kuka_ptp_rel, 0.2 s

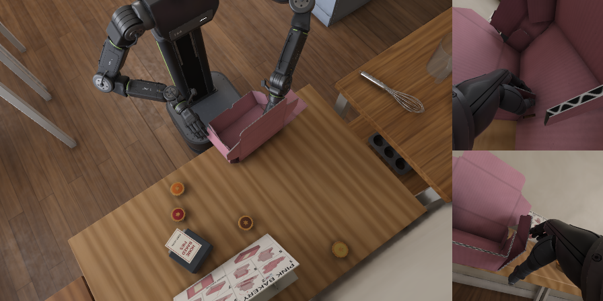R joints -15 40 -32 125 -57 -41 100, 433 -166 851, 69 23 -68, 72 -19 67, 81, tips 13 -11 103, 17 89 104, 3 89 105, -10 90 102, -23 87 86. L joints 85 35 -124 91 65 -13 12, 532 90 794, 15 0 -99, -46 89 -6, 0, tips 13 -33 103, 17 -42 104, 2 -42 103, -10 -41 101, -23 -42 91. Torso joints 721. Base. Camera 1045 -317 2122, -35 13 -93, 53 84 -9

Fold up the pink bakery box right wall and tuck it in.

R: PTP_REL {A1 2.10, A2 -2.51, A3 -2.36, A4 -0.02, A5 1.18, A6 -2.61, A7 -2.67}
L: PTP_REL {A1 -0.05, A2 -0.03, A3 -0.01, A4 -0.08, A5 0.00, A6 0.05, A7 -0.02}
